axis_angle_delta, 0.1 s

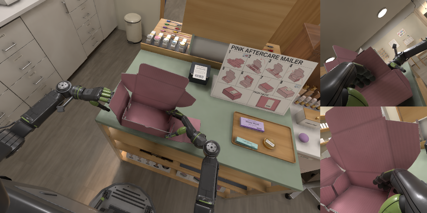R 487 -127 926, -12 92 -38, 94 23 26, 96, tips 15 -15 122, 21 100 125, 5 99 125, -8 99 120, -28 98 106. L 465 145 955, 9 -76 -65, -8 64 -76, 73, tips 15 -3 125, 21 -91 125, 4 -90 125, -13 -92 122, -28 -92 108. Base. Camera 146 -167 1580, 54 13 -83, 32 -95 5

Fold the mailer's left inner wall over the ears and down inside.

right position: -0.4 0.3 -1.5; rotation: -0.12 0.98 0.14 4.0; thumb: 0.0 0.1 0.0; index: 0.0 0.0 0.0; middle: -0.1 -0.1 0.0; ring: -0.5 -0.4 0.1; little: 0.1 -0.2 0.1
left position: 0.0 0.0 -0.1; rotation: 0.95 0.18 -0.25 0.3; gripper: 7.4; thumb: 0.0 0.0 0.0; index: 0.0 0.0 0.0; middle: 0.0 -0.3 0.0; ring: 0.0 0.0 0.0
base: 0.0 0.0 0.0
